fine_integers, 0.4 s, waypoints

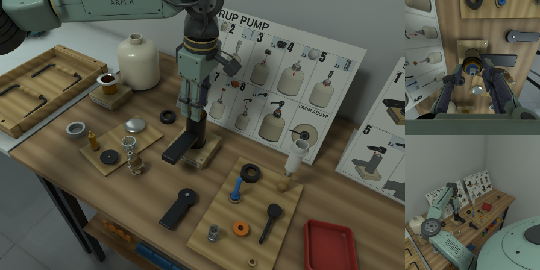R 781 -129 157, -1 0 -100, -99 -14 1, 43. Camera 384 -428 589, 56 39 -73, 62 -78 5
78108,-12894,15658,23692,-20537,-21,4339

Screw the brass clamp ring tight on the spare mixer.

78090,-12906,15650,23648,-20589,-22,173
